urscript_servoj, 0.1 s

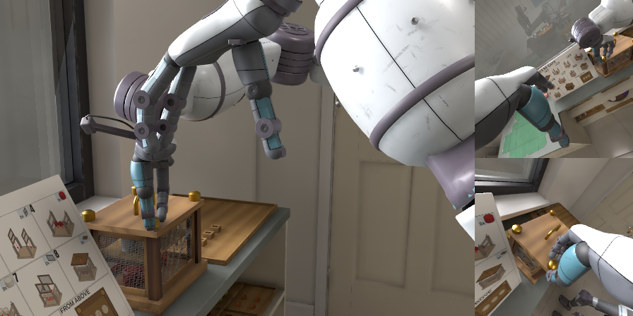R joints 132 -10 -102 71 92 -112 151, 699 231 192, -1 3 -100, 27 -96 -4, 31, tips 21 32 153, 34 83 154, 9 84 154. L joints 12 78 65 121 90 -103 19, 460 547 410, 0 1 -100, -100 2 0, 119, tips 21 14 152, 30 -130 154, 6 -130 154. Torso joints 430. Base. Camera 230 1171 543, 30 -93 -23, -95 -31 0
servoj([2.3031, -0.1773, -1.7848, 1.2377, 1.6017, -1.9549, 2.6299]) # right
rq_move(189) # right
set_thumb([0.021, 0.032, 0.153]) # right
set_index([0.034, 0.083, 0.154]) # right
set_middle([0.009, 0.084, 0.154]) # right
servoj([0.2039, 1.3684, 1.1261, 2.1054, 1.5700, -1.7912, 0.3387]) # left
rq_move(0) # left
set_thumb([0.021, 0.014, 0.152]) # left
set_index([0.030, -0.130, 0.154]) # left
set_middle([0.006, -0.130, 0.154]) # left
set_torso([0.430])
set_base([0.000, 0.000, 0.0000])

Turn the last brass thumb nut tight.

servoj([2.3050, -0.0905, -1.7476, 1.4228, 1.4072, -1.8440, 2.3173]) # right
rq_move(190) # right
set_thumb([0.021, 0.033, 0.153]) # right
servoj([0.2068, 1.3729, 1.1296, 2.1044, 1.5734, -1.7936, 0.3413]) # left
set_torso([0.428])
set_base([0.000, 0.000, 0.0001])
